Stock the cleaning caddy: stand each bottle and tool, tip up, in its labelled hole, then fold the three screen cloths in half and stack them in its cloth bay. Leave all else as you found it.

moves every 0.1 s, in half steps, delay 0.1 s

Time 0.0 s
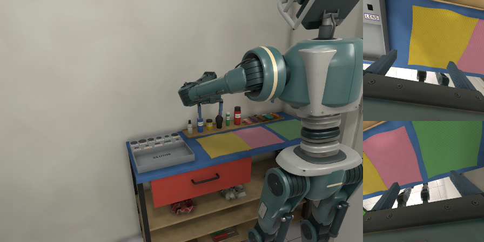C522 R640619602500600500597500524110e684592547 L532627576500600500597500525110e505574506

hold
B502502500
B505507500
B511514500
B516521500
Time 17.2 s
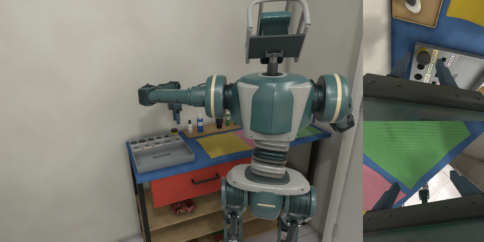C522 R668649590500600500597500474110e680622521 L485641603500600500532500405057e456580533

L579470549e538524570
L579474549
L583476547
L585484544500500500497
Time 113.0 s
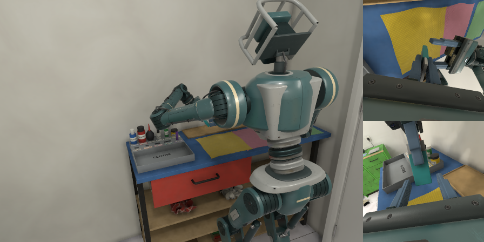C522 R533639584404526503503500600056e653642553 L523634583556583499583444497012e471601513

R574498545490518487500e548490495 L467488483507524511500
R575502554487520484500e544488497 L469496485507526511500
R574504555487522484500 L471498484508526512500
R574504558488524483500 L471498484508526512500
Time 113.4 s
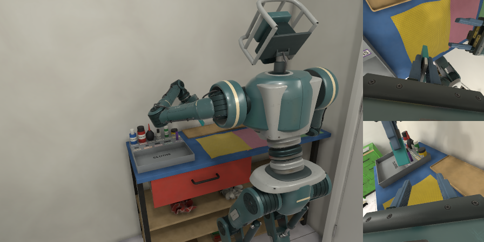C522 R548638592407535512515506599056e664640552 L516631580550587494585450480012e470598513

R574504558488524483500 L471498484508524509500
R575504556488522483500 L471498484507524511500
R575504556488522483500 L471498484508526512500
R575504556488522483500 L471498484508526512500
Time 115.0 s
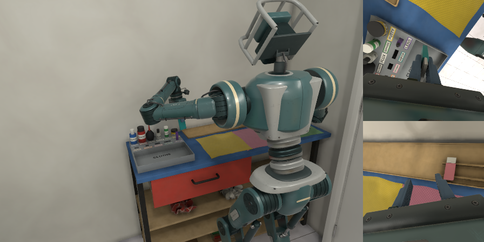C522 R593648631457581539578512561050e672627564 L491629568512599493554487417012e462590502

R526518529488522483497 L441506506510524510500
R526520529488522483500 L431514516507524511500
R523524529488524483500 L427524523507522511500
R523532532488524483500 L443544531505516507500
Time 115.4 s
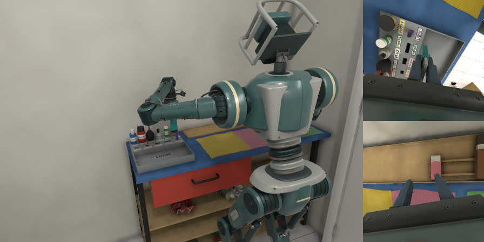C522 R598652637474589537589507546047e667625568 L479630569504600498539496408012e461590499

R520544532489520486500 L462560534502508504500
R511554527492514491500 L482564529
R504556521 L492556519502500501500
R497544513 L498542509
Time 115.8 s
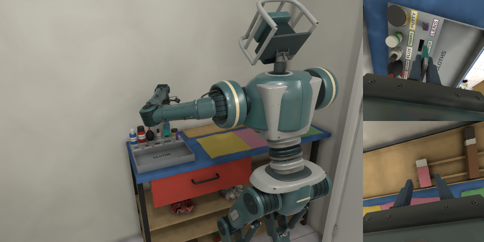C522 R602661643488594533595500532047e660624572 L470641575500600499532499405012e463593501

R498530509501500498500 L500528503
R497514503 L500514500
R500504500 L501506498
L501500498
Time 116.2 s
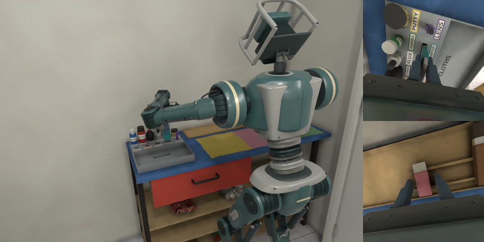C522 R602668645490594533595499532047e657625571 L469648577500600500532500405012e464595502

hold
hold
L500502500
L499504502
L499508502
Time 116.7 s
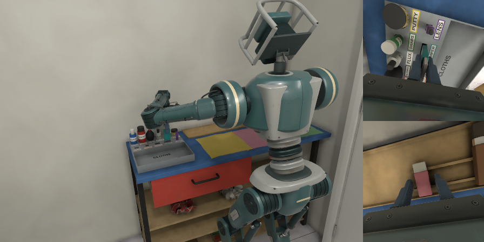C522 R602668645490594533595499532047e657625571 L470648576500600500532500405012e463595502

L500512500
L500512500
L500512500
L500510500
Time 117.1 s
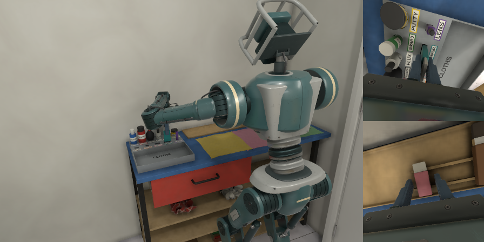C522 R602668645490594533595499532047e657625571 L469651577500600500532500405012e464597502

L500512500
L500512500e500498500
L502512501e500496500
L500510500
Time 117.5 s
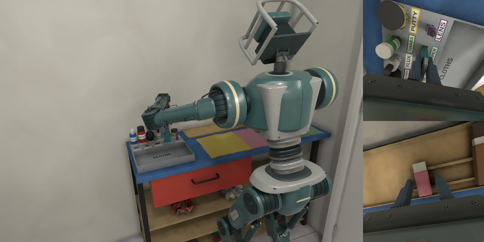C522 R602668645490594533595499532047e657625571 L469653577500600500532500405012e464597502

L500510500
L500512500
L500512500
L500512500
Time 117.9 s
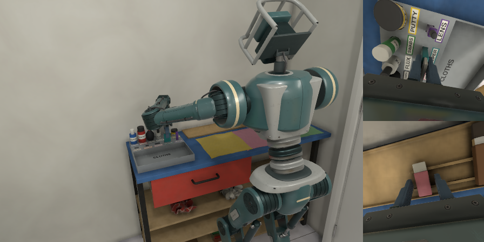C522 R602668645490594533595499532047e657625571 L469655577500600500532500405012e464597502

L500510500
L500510500
L500510500
hold
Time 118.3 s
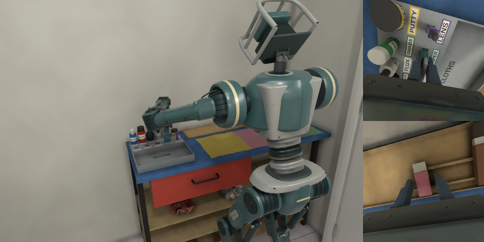C522 R602668645489594533595499532047e657625571 L469658577500600500532500405012e464598502

L500502500
hold
hold
R500500500500500500496 L500500500500500500519
hold
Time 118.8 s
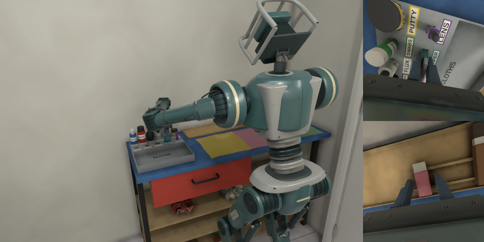C522 R602668645489594533595499532047e657625571 L469659577500600500532500405012e464598502

hold
R500500500500500500496
hold
R500500500500500500496
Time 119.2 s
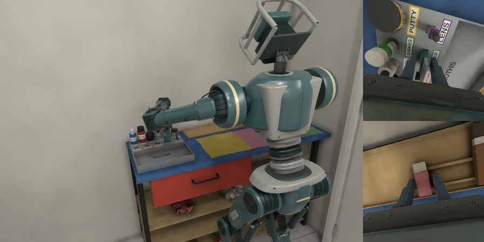C522 R602668645489594533595499532039e657625571 L469659577500600500532500405031e464598502

hold
R500500500500500500496
hold
R500500500500500500496
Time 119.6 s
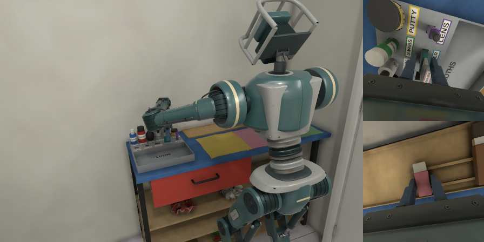C522 R602668645489594533595499532031e657625571 L469659577500600500532500405031e464598502

hold
R500500500500500500496
hold
R500500500500500500496
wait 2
R501486498 L500488500
R501470496 L500472500
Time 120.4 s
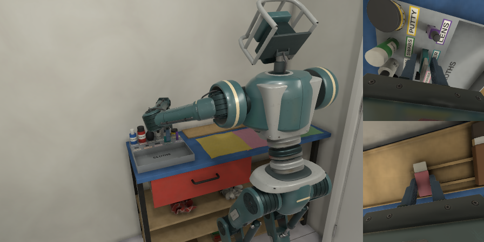C522 R602668645489594533595500532027e657625571 L469658577500600500532500405031e464598502

R499452489500496503500 L500450500
R491444482502492507500 L500436500
R482448478507486511500 L502424501
R473462473511480514500 L506420499500498497500
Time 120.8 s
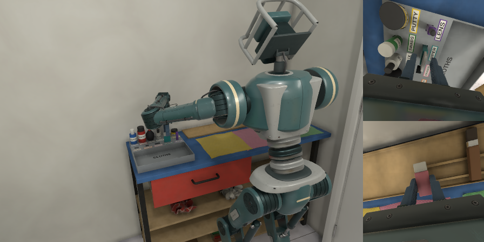C522 R601659643486593534594501534027e660624571 L469649577500600500532500405031e464595502

R468474469512478517500 L517436501495488493500
R467478471512476517500 L532460502492478491500
R467482473512476517500 L540480504490474490500
R467482473512476517500 L542490503492474488500
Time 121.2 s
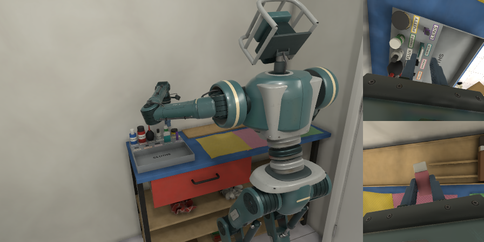C522 R595652637470588538587508549027e665626568 L473636577504600497540496408031e464591504

R467480471513476519500 L542496503492474488500
R467480471513476519500 L542498503492474488503
R466482469512478517500 L540498504492474488500
R466482469512478517500 L540498504492474488500
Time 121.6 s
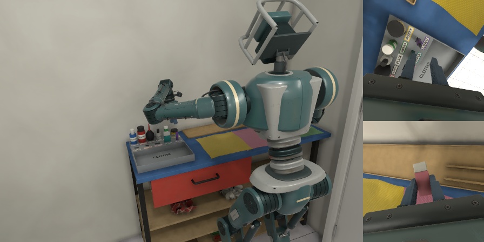C522 R588648631453579539575513565027e669628564 L482634578514599493556487418034e466592508

R461482468513476516500 L540496504490474487500e507500514
R459484464515476517500 L540496504489474488500
R456484462513476519500 L542496506490474490500
R455484461512476517500 L543496504492474488500
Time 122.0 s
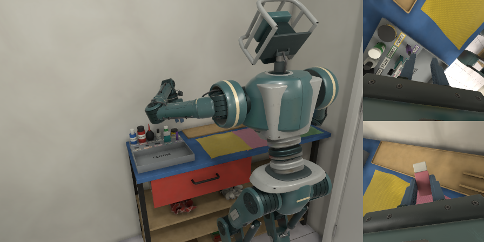C522 R580644624437569536561515578027e672630560 L490633579524597490569476432034e467593511

R449486458512476517500 L540496504492474488500
R443488456512476517500 L540496504492474488503
R437492451512478517500 L540496504492474488500
R432494447512478517500 L540496504492474488500
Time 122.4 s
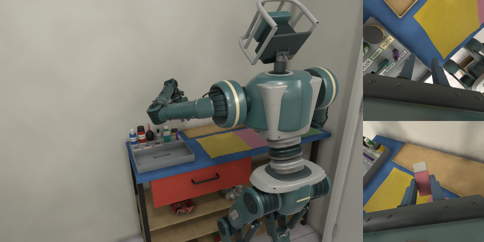C522 R570641615423557530545514588027e671633557 L499633580534593489578466448037e469595513

R425496444512478517500 L539496506492474488500
R423498442513478516500 L541494507492474488500
R422500441513478516500 L541496507492474488500
R422500441510478516500 L542496506492474488500
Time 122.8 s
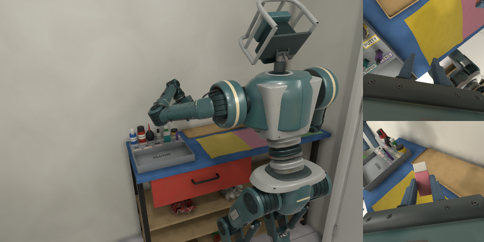C522 R554640603413544521528510595027e664638555 L508632581544589491583456466037e470597514

R422500441510478516500 L541496507492474488500
R422500444511480514500 L539494506492474488500
R431500449510482513500 L535494505493476489500
R445500457508486512500 L527496504494480492500
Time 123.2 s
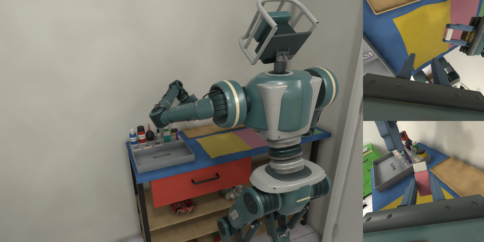C522 R537640591406533510512505599027e655641554 L517631583553585495584447486037e471600514

R462500471506490508500 L520498504495486493500
R475500480503492505500 L515498504497492495500
R488500490
hold
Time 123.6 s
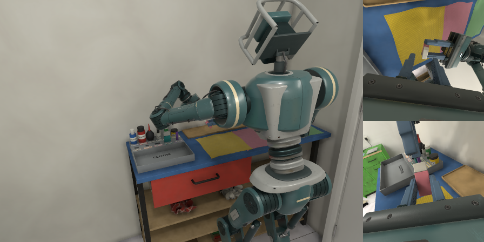C522 R528640584403526503503500600027e649642554 L521630583557582498582443497037e471601514

R500500500
hold
L501502498
L506506499500498500500e497496497
L508512499
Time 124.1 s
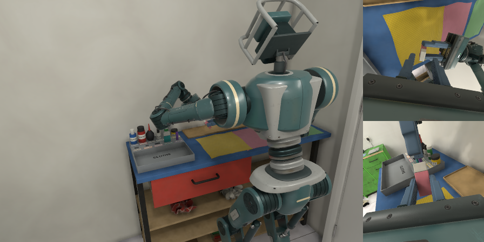C522 R528640583403526502503501600027e649642554 L522630583558582498582442497037e471602514

L513520500502498501500
L518528500500498503497
L521530499499498502500
L520528501500498500496
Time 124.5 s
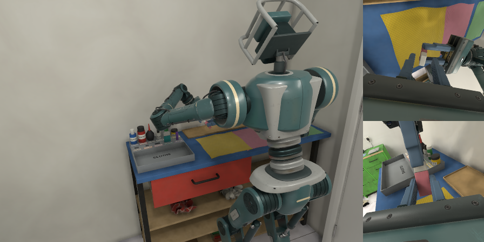C522 R528640583403526503503501600027e649642554 L525635583557582499582443499034e472603513

L514522501
L508514499500500500500
L504506498
L503502500
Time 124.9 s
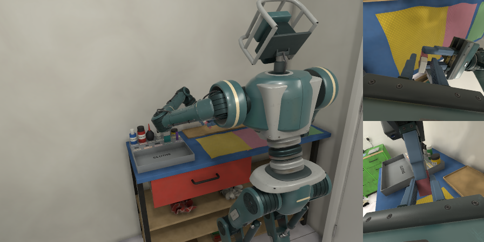C522 R528640583403526503503501600027e649642554 L528639583557582500582443499032e473605513

hold
L500500500
hold
L497500500
L497502500500500500496
hold
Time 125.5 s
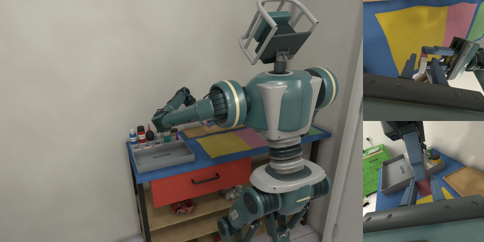C522 R528640583403526503503501600027e649642554 L528639583557582500582443499032e473605513

hold
L500500500500500500496
hold
L500500500500500500496
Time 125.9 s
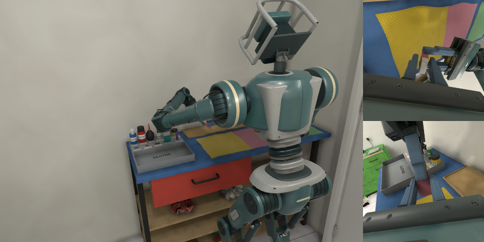C522 R528640583403526503503501600027e649642554 L527640584557582500582443499024e473605513

hold
L500500500500500500496
hold
L500500500500500500496
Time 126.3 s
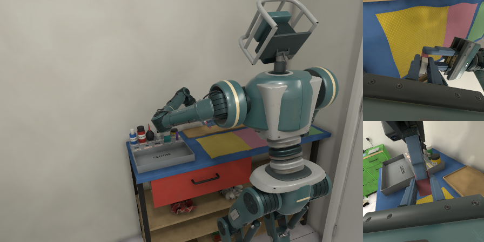C522 R528640583403526503503501600027e649642554 L527640584557582500582443499016e473605513

hold
L500500500500500500496
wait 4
R500500500501500498519
hold
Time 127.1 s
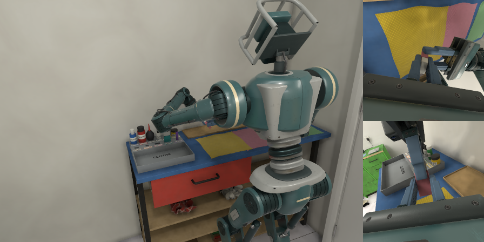C522 R528640583403526503503501600027e649642554 L528639584557582500582443499014e473605513

hold
hold
hold
hold
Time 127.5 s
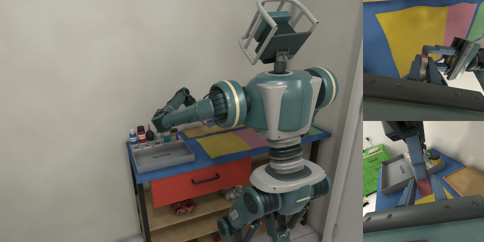C522 R528640583403526503503500600037e649642554 L527640583557582500582443499014e473605513

hold
hold
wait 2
R513496500 L493490499500500500506
R528492500 L484478500
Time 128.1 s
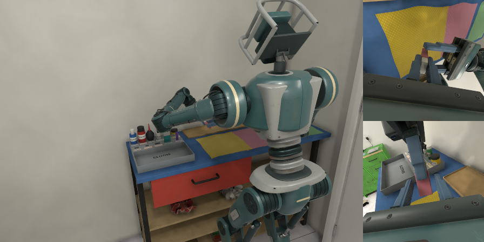C522 R528640583404526503503500600046e649642554 L527639583557582499582443499014e473605513

R549490504498502499500 L471470497503506503500
R562490512497506497500 L464472491503512505500
R571494530494512492500 L459478487506518508500
R576500546490518487500 L460488483507522511500
